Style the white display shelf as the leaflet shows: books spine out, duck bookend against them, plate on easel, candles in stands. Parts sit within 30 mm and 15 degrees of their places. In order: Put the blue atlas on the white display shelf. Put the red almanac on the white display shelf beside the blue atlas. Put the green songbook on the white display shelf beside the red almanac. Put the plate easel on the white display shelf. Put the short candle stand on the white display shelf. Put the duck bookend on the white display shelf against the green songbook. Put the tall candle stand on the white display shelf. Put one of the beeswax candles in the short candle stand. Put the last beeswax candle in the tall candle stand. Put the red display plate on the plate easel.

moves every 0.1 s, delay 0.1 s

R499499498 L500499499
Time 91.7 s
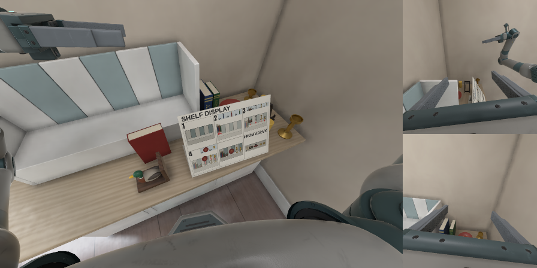C553 R582500351465527590593504535128e649554297 L457524339593514534536485408128e355583286

R500497498 L500497499
R500492498e499494501 L500492498e501494501
R500484499e499486501 L499485498e500486500
R499475499e499478501 L499476498e500478501
R499469498e499472502 L499470498e501473502
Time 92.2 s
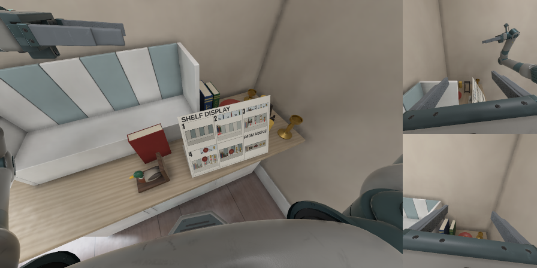C553 R583500351465527590593504535128e649554296 L457524339593514534536484408128e355583286

R499467498e499469502 L499467499e501470503
R500468498e499470502 L500468499e501471502
R499470499e499472501 L500471499e501472501
R499472499e499474501 L500472498e501473500
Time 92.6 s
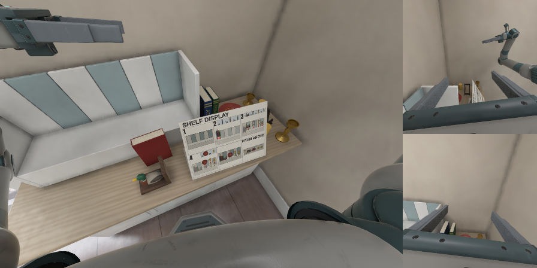C553 R582499351465527590593504535128e649553297 L457522339593514534536485408128e355582287

R499471499e499473501 L499471498e500472500
R500471498e499473501 L499471498e500473500
R500470498e499473501 L499471499e501473501
R500470498e499472501 L500471499e501473501
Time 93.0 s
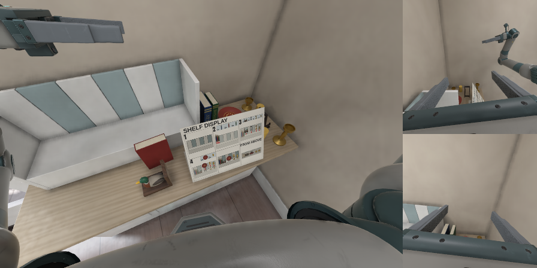C553 R582499352465527590593504535128e649553297 L457522339593514534536485408128e355582287

R499471498e499473501 L500471499e501473500
R499473498e500475500 L500473498e500474499
R499477498e500479500 L499477498e500477497
R499483498e500485500 L499484498e501484498
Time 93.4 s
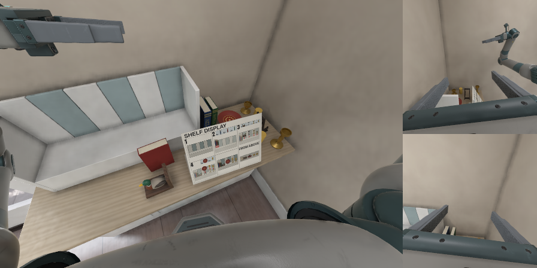C553 R582499351465527590593504535128e649553297 L457523339593514534536484408128e355582287

hold
hold
hold
R500499499
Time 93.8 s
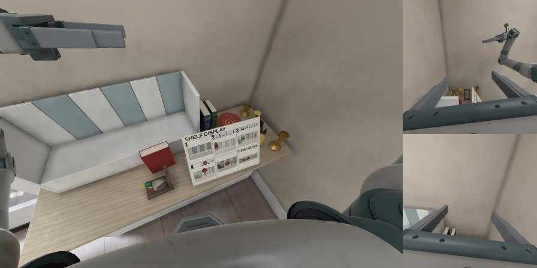C553 R582500351465527590593504535128e649555297 L457524339593514534536484408128e355584286

hold
hold
R497503500 L496503499
R493509503 L491509502
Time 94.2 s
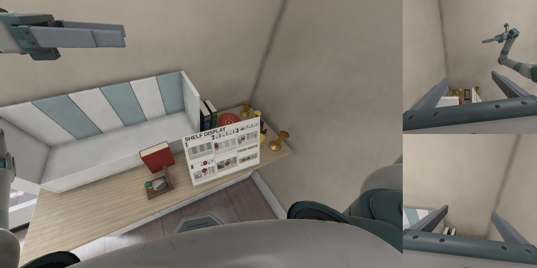C553 R582500351465527590593504535128e649555296 L457524339593514534536485408128e355583286

R485521509498500499500 L483520506500499502500
R478532513496500498500 L475529509499498504500
R472544518492500496500 L466540512497495509500
R467552520489500495497 L459549513495493514500
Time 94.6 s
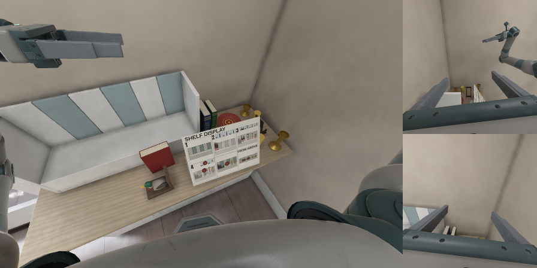C553 R578508355465529589594504535128e648557298 L452531341592516535537485408128e353587282

R465559522484500493500e489499516 L454556513494490520500
R464562522480500491494e486496523 L451561513492488525500
R465564522478500490500e484489524 L448563511491486528500
R465564522477499490494e479490529 L446563508491485530500
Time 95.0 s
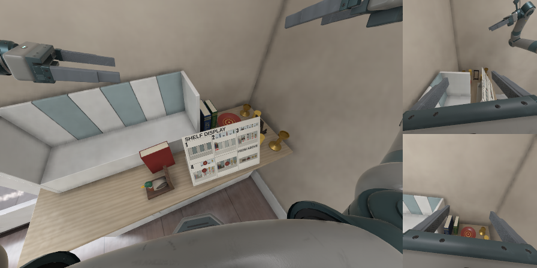C553 R567527363468547582594503534119e645559303 L438549346582538543550489414128e347585272

R465565522477499489500e478488529 L445562503491484530500
R465564521476499489494e474487532 L444560496491484530500
R465563521477499489500e472486532 L444558486490484530500
R466562520477500490495e466492535 L446558477490485531500
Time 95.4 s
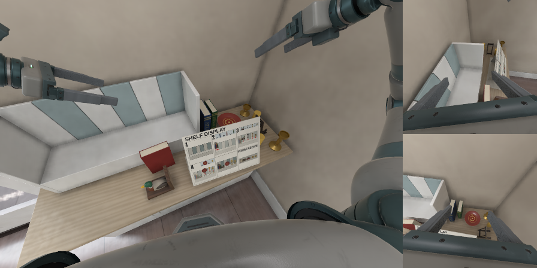C553 R556548371474571566594502535107e638555312 L420570348557566550566501425128e340578263

R466562520477500490500e464493535 L451559472490485531500
R465562520477500490494e460494536 L456562471490485531500
R466561520478500490500e458499535 L462565473490485530500
R466560520479499491500e459497532 L466565475491485529500
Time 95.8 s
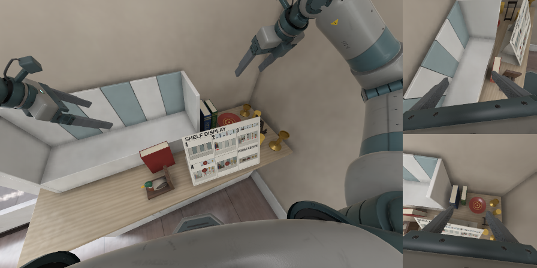C553 R545569378483588545594501534096e628552324 L404590340522584549575518436128e337573255

R466559521483499493500e458504529 L470565477492487526500
R466558523487500495500e459511526 L475563478493489522500
R465558524492500497500 L480558481495492516500
R464558524496500498497 L485551483497495511500
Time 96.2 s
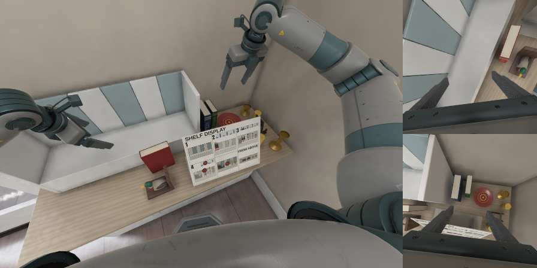C553 R534588385490596526594500535096e615552334 L394611333490590543576534445128e338577255

R463558526499500500497 L489539488498497506500
R463558526 L493527491
R463558527 L497514495
R464557527
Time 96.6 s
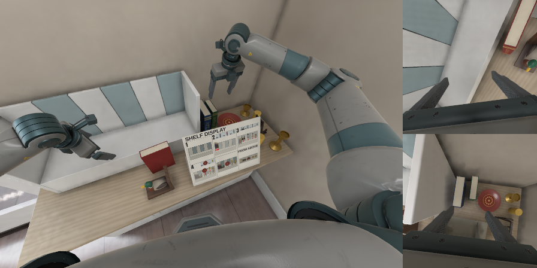C553 R522607394492597523594500535093e603561340 L390624330482590540575539447128e338582251

R466553525
R470547522 L501500499
R477535516
R485524511
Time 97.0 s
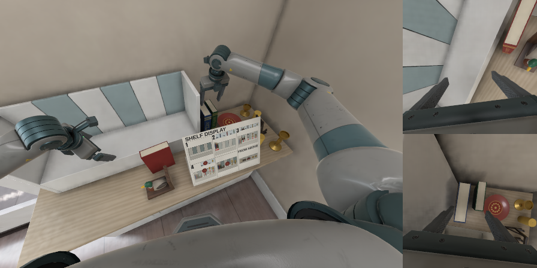C553 R511625402491597523594500535093e591570343 L390625329482590540575539447128e338582250

R492512506
hold
R500500501501500500500
R501499500
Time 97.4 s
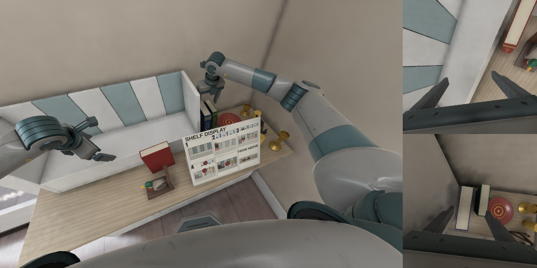C553 R508630405491597524594500535093e587573344 L390625329482590540575539447128e338582250

hold
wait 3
R502498498 L502497499
hold
hold
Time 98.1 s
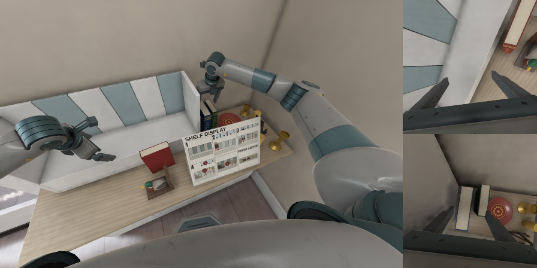C553 R508629405491597524594500535093e587573344 L390625329482590540575539447128e338582250

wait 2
R501502500
R500507501
R499516503
R499524505
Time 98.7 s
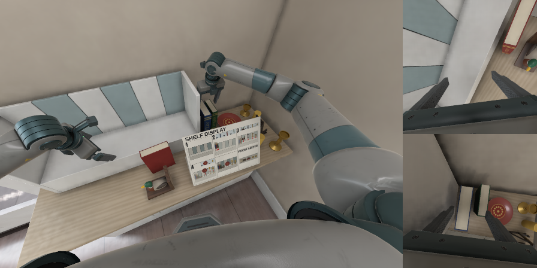C553 R509630405491597524594500535093e587573344 L390625329482590540575539447128e338582250

R499529506
R498529506500500501500
R498522505
R499516503
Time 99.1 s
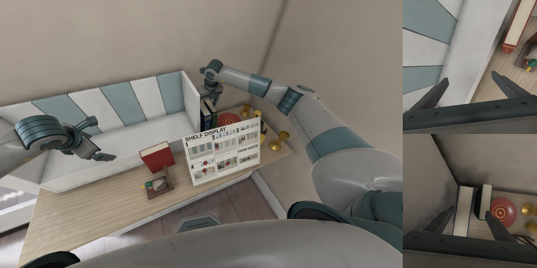C553 R508639407491597524594500535093e585577344 L390625329482590540575539447128e338582250

L502499498
hold
R501500500
R501499499501500500460 L501499499
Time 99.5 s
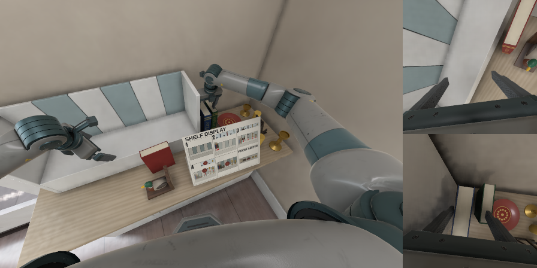C553 R507643408491597524594500535093e584580343 L391625329482590540575539447128e338582250

R501499499500500500460
R502499499500500500460
R502500500500500500460
R501499499500500500460
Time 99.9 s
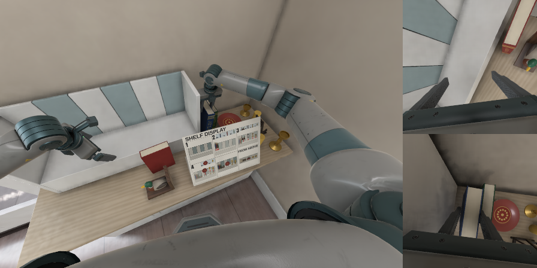C553 R507643408491597524594500535047e584580343 L391625329482590540575539447128e338582250

R502499500501500499490
R502498500501500499490
R502493500501500499490
R502486500
R502472500
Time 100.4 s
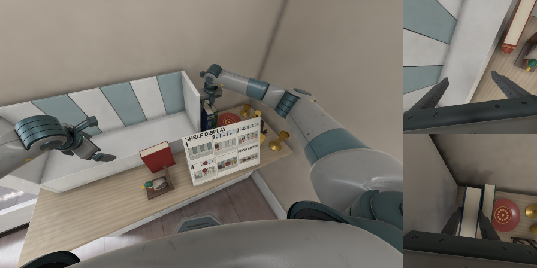C553 R507643408490597524594501535046e584580343 L391625329482590540575539447128e338582250

R501457499501500500490
R500446498501500501490
R501440497501500500490
R501440498
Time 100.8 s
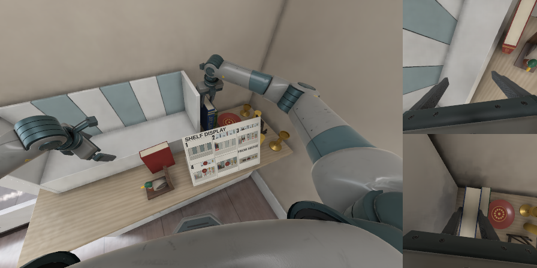C553 R508631407491597524594500535044e585575344 L391625329482590540575539447128e338582249

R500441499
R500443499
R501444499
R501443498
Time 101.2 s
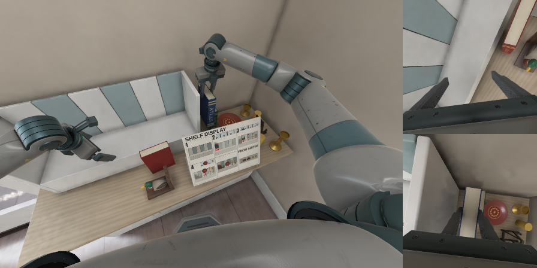C553 R507614407491597524594500535044e584565346 L391625329482590540575539447128e338582249

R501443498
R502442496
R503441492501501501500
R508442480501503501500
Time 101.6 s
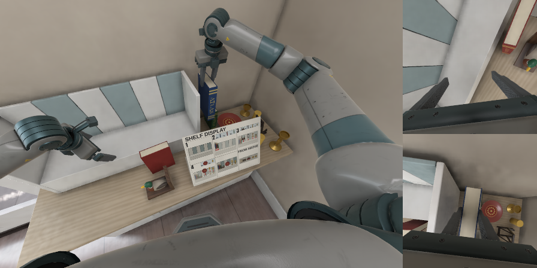C553 R508596407491597524594500535044e583556347 L391625329482590540575539447128e338582249

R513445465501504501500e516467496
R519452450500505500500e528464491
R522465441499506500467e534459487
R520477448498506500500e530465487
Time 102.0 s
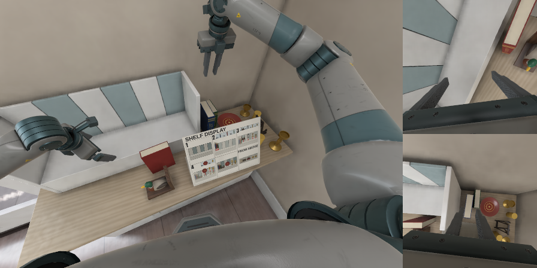C553 R511579397491596526595500531033e588546346 L391625329482590540575539447128e338582250

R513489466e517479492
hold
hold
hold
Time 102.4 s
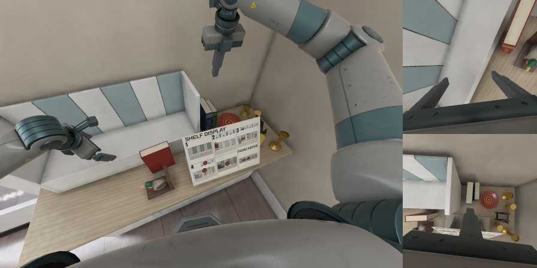C553 R514574386493596526596500527000e595537343 L390625329482590540575539447128e338582250

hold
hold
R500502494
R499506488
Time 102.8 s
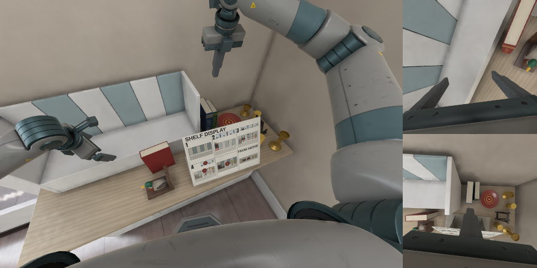C553 R515575386493597525596500526000e596537343 L391625329482590540575539447128e338582250

R496513477
R494520466500500500510
R493526455500500500506
R495528450500499500509
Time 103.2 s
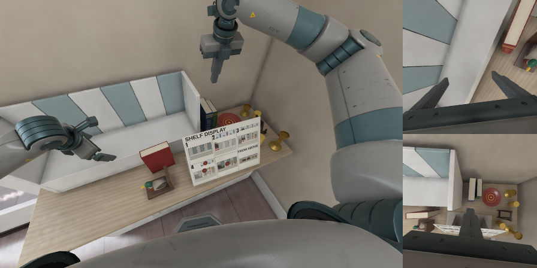C553 R513579379493596525596500526010e596539343 L390625329482590540575539447128e338582250

R502522454
R510512465500499500510
R521497484499499500500
R529483504499499500516
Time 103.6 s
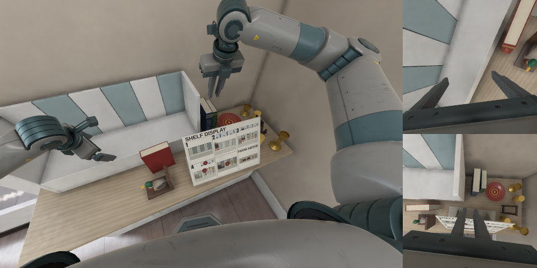C553 R513586365493596526596500527020e599543342 L391625329482590540575539447128e338582250

R535470522499499500500
R538464535499499500515
R535465544500499500500
R530471550500499500512
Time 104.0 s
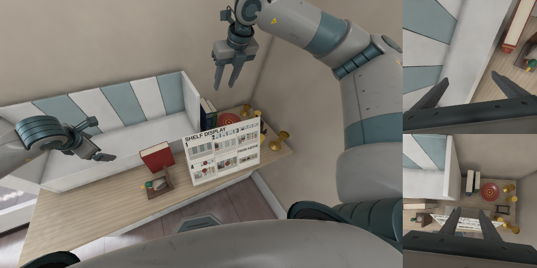C553 R524577372492597525596500529052e606540338 L390625329482590540575539447128e338582250

R517487552
R504504551501499500510
R488524546501498499500
R475538540
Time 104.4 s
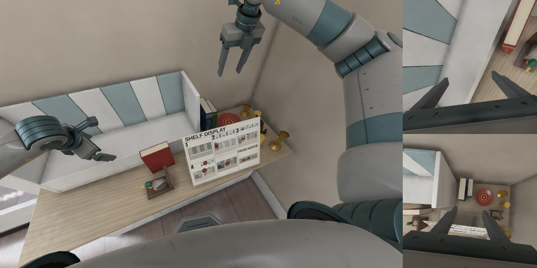C553 R529574389492597524595501530074e607538338 L390625329482590540575539447128e338582250

R466549533e467520516
R461554528501499500500e464523516
R460557524501498500500
R462558522
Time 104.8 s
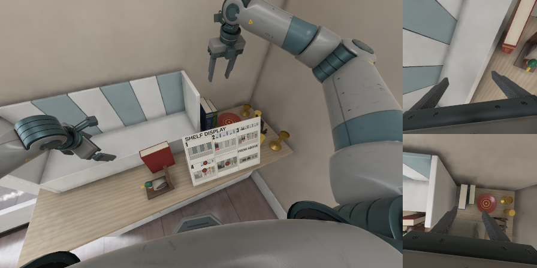C553 R519588400492597523595500531074e597543343 L391624329482590540575539447128e338582250

R467559518
R473558515
R483557509
R491554504
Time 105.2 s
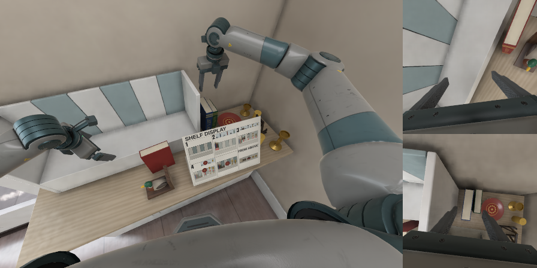C553 R509607407492597523595500532074e587552346 L391624329482590540575539447128e338582250

R497551500
R499547499
R500538498
R500528498
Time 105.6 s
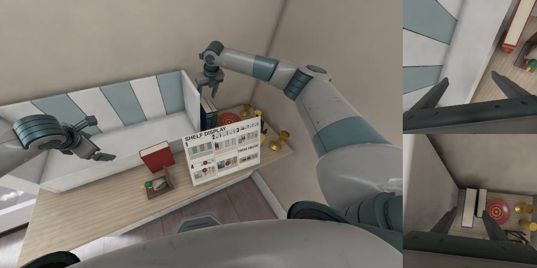C553 R507623408492597524595500532074e585561346 L391624329482590540575539447128e338582250

R500515499
hold
R501501499
hold
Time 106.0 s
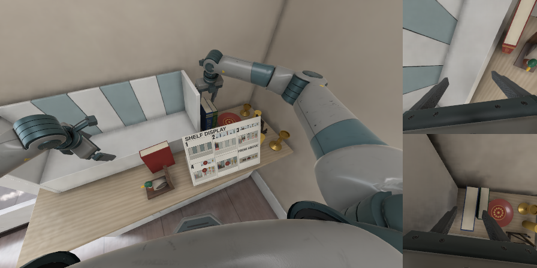C553 R507629408492597524595500532074e585565346 L391624329482590540575539447128e338582250

hold
R501503500
R500507501
R499516503501499500500
R498523506
